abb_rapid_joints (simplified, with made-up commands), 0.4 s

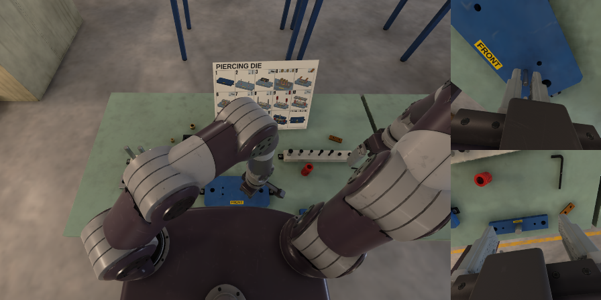R joints 46 18 24 105 0 33 -46, 306 -449 1099, 0 0 -100, 0 -100 0, 94. L joints -54 47 28 95 -1 10 100, 271 -104 917, 0 1 -100, 70 -71 0, 17. Torso joints 865. Base. Head -1 61. Camera 7 -4 1723, 48 0 -88, -1 -100 0
T_ROB_R: MoveAbsJ [46.5,18.3,23.9,105.4,-0.1,32.5,-46.4], v10, fine, tool0;
T_ROB_R: g_MoveTo 94.0;
T_ROB_L: MoveAbsJ [-54.3,47.5,27.8,94.8,-1.4,10.1,100.1], v10, fine, tool0;
T_ROB_L: g_MoveTo 16.8;
Set_torso [864.7];
Set_base [0.0,0.0,0.0];
Set_head [-0.7,61.1];

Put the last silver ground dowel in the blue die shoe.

T_ROB_L: MoveAbsJ [-54.2,45.9,27.6,95.8,-1.2,10.8,99.9], v20, fine, tool0;
T_ROB_L: g_MoveTo 21.8;
Set_head [-0.8,61.1];
